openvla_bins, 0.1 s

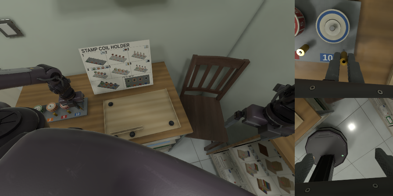R 344 114 438, 0 53 85, 93 32 -20, 110. L -405 53 751, 0 53 85, 97 -19 12, 13. Base. Head 22 58. Camera 725, 0 -53 -85

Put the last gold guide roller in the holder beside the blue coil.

128 128 128 128 128 128 255 128 129 130 128 128 128 0 128 128 128 128 128
